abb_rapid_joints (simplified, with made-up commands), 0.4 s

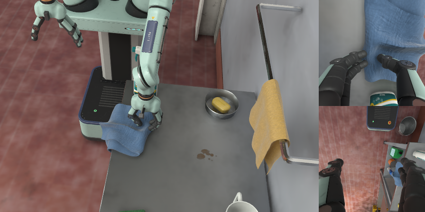R joints -21 21 -1 104 -42 75 -80, 519 -133 1148, 0 0 -100, 0 100 0, 152, tips 0 -92 177, 15 90 178, -15 90 178. L joints -3 57 -10 71 -33 62 78, 719 252 909, -1 2 -100, -5 -100 -2, 25, tips 0 26 177, 15 -22 178, -15 -22 178. Torso joints 582. Camera 1562 323 2033, -64 -2 -77, -8 100 5
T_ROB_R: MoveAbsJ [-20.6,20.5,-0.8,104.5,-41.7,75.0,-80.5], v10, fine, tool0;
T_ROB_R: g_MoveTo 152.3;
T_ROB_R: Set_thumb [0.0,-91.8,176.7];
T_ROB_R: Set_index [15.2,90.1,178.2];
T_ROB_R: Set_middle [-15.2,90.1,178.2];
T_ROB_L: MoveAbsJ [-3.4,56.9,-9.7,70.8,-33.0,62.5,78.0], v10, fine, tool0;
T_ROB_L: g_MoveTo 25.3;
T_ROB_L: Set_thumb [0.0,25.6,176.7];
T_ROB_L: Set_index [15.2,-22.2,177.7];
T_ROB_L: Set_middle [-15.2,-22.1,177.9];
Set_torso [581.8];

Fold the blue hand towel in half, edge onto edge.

T_ROB_L: MoveAbsJ [1.4,55.9,-10.3,69.6,-33.0,62.6,72.3], v200, fine, tool0;
T_ROB_L: g_MoveTo 13.4;
T_ROB_L: Set_thumb [0.0,18.6,174.7];
T_ROB_L: Set_index [15.2,-18.4,176.5];
T_ROB_L: Set_middle [-15.2,-17.9,176.9];
